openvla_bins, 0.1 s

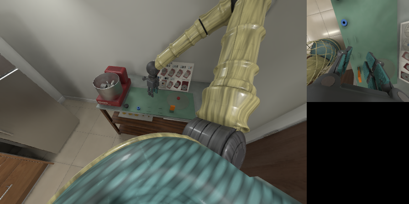R -4 -78 843, 0 61 80, 62 -62 47, 42. Base. Head -39 52. Camera 840, 0 -61 -79

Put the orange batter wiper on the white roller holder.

145 136 130 128 121 119 95 128 128 128 128 128
